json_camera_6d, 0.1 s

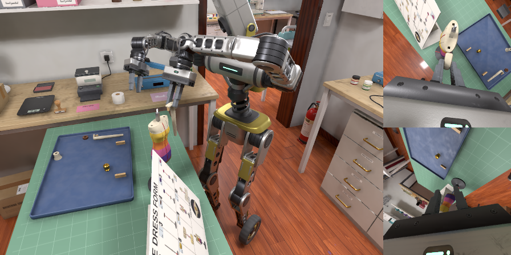R -251 -173 1078, -7 99 -11, 57 13 81, 32. L -70 -88 865, -27 95 14, -84 -30 45, 17. Base. Camera 751, 0 -83 -56
{"right": {"position": [-0.251, -0.173, 1.078], "rotation": [-0.819, 0.009, 0.574, 0.570, 0.129, 0.811], "gripper": 0.032}, "left": {"position": [-0.070, -0.088, 0.865], "rotation": [-0.475, -0.003, -0.880, -0.838, -0.305, 0.453], "gripper": 0.017}, "base": [0.000, 0.000, 0.000]}

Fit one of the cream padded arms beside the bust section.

{"right": {"position": [-0.251, -0.173, 1.078], "rotation": [-0.819, 0.010, 0.574, 0.570, 0.129, 0.811], "gripper": 0.032}, "left": {"position": [-0.072, -0.086, 0.862], "rotation": [-0.475, -0.004, -0.880, -0.838, -0.305, 0.453], "gripper": 0.011}, "base": [0.000, 0.000, 0.000]}
